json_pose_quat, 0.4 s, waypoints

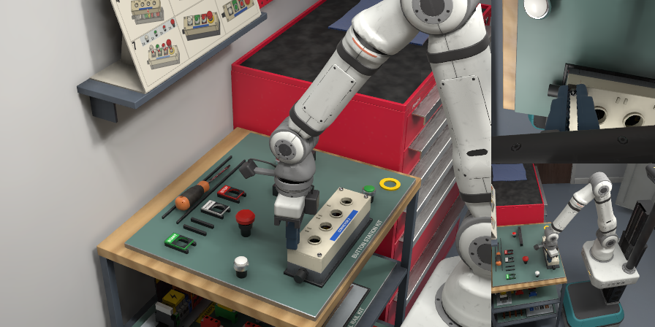R 420 21 891, 1 0 -100, 27 -96 1, 8. Base. Camera -116 1024 1799, 45 -71 -54, -85 -52 -3
{"arm": {"position": [0.420, 0.021, 0.891], "rotation": [0.003, 0.990, 0.139, 0.004], "gripper": 0.008}, "base": [0.000, 0.000, 0.000]}

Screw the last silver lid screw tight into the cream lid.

{"arm": {"gripper": 0.022}}
